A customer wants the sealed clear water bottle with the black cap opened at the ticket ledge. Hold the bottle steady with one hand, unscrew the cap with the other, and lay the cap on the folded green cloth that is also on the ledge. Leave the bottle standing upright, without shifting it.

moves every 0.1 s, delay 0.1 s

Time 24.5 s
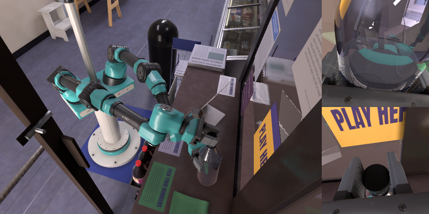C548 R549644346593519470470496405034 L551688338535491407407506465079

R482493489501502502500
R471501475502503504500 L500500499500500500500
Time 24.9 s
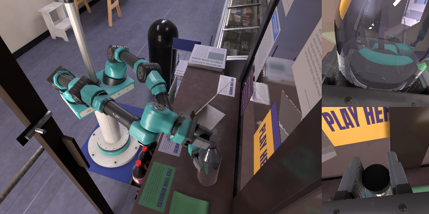C548 R539643339591523467467497406034 L551688338535492407407506465079

R471531464503505505500 L507503495503500506500
R477538468503505505500 L506503495503500505515
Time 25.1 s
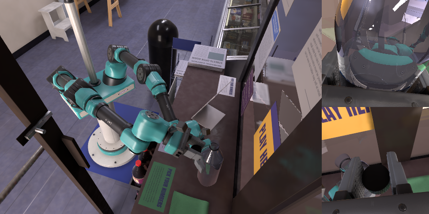C548 R532648330589528464463498407034 L552688337535496406406503465079

R484546471503505505500 L504502497502500503500
R489549475503504504500
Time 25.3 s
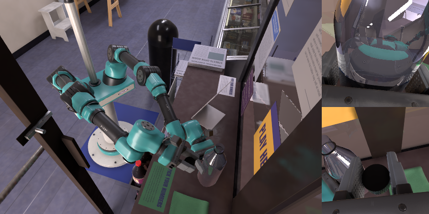C548 R528657323587532462460499408034 L553689336535501406406500465089

R494552479503504504500
R497552482502503504500 L500500502
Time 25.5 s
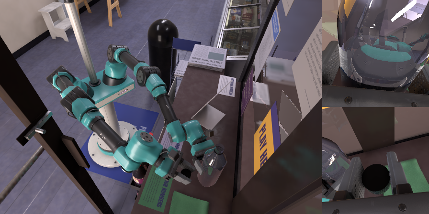C548 R526671317584536459457500410034 L553689336535501406406500465094

R499554485502503503500 L496499511
R500554488502503503500 L492497522
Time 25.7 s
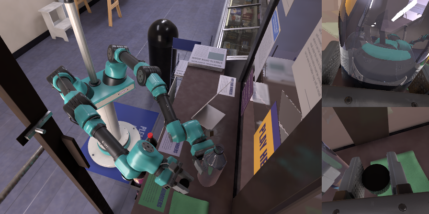C548 R525680314583538459455500411034 L553689337535500406406500465094

R501554491501503503500 L488496533
R501553492501503502500 L486497540
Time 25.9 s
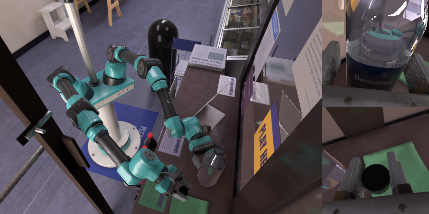C548 R526692312581541457453500412034 L551688343535500406406500465094

R502545496501502502500 L485496540500500500500
R502535497501502502500 L487498534
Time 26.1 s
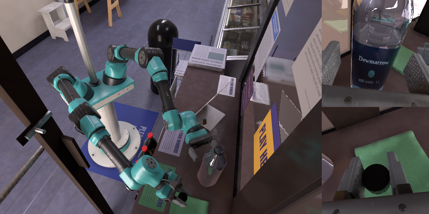C548 R526704310579542456452500412034 L548688352535500406406500465094

R501518499 L492499520
R500506500
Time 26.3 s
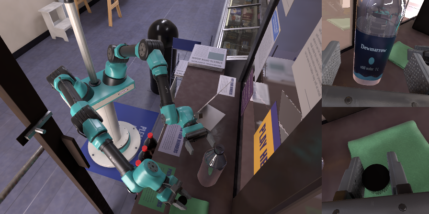C548 R527710310578544455451500413034 L545687359535500406406500465094

hold
hold
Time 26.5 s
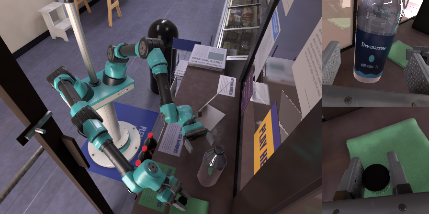C548 R526710310578544455450500413034 L545687359535500406406500465094

R501506499 L493495512
R502512498 L487490523
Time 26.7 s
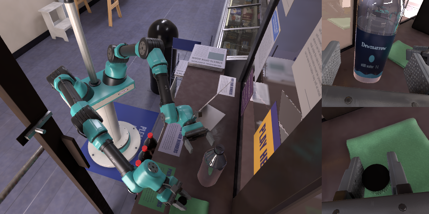C548 R527710310578544455450500413034 L544687359535500406406500465094

R502512499 L484487527
R502508499 L485490524
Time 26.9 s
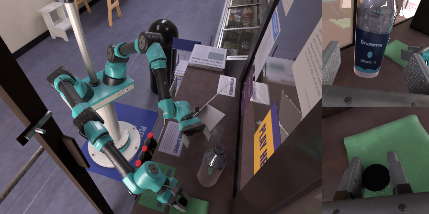C548 R527714309578544455451500413034 L541685366535500406406500465094

R501504500 L491493515
R500502500500500500518
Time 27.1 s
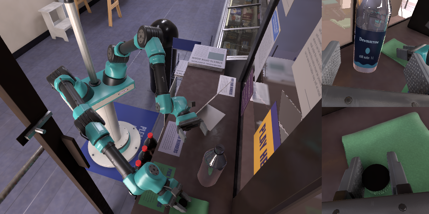C548 R527715309578544455450500413034 L538682370535500406406500465094

L500500500
hold
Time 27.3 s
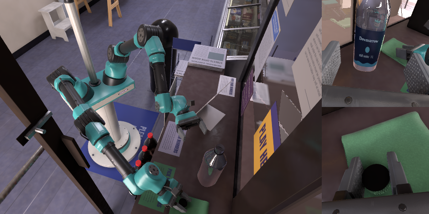C548 R527715309578544455450500413034 L538682371535500406406500465094

hold
hold
hold
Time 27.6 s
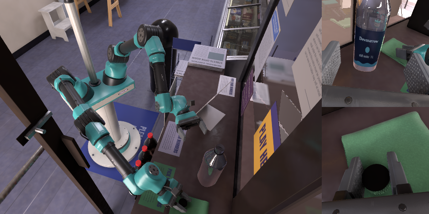C548 R527715309578544455450500413036 L538682371535500406406500465094

hold
hold
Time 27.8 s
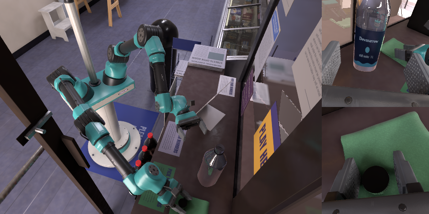C548 R527715309578544455450500413052 L538682371535500406406500465094

hold
hold
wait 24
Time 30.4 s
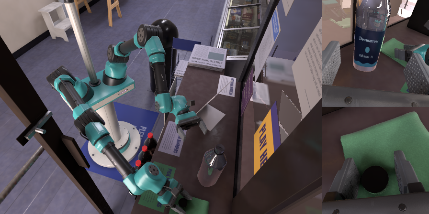C548 R527715309578544455450500413052 L538682371535500406406500465094

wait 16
R500499501
R496489503
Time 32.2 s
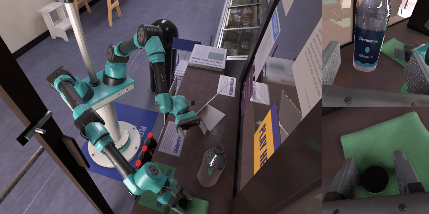C548 R527715309578544455450500413052 L538682371535500406406500465094

R492477505
R486468511501499501500
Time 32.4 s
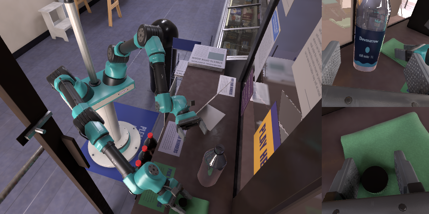C548 R527714310578544456451500413052 L538682371535500406406500465094

R480467518503498502500
R476464524504497503500
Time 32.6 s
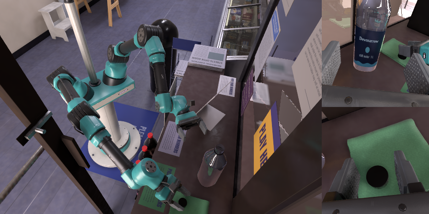C548 R524707312578545456451500413052 L538682371535500406406500465094

R473466531504496504500
R472471532504497504500
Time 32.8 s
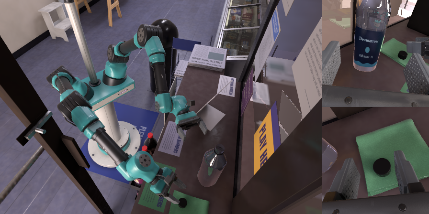C548 R519699317578547459453502412052 L538682371535500406406500465094

R475477529504497504500
R482486521503498503500
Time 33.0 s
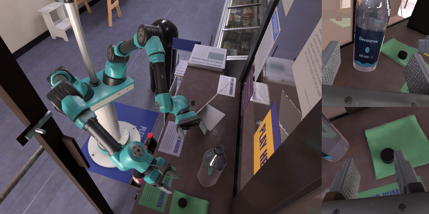C548 R513692324578550462455503411052 L538682371535500406406500465094

R491495510
R497500503
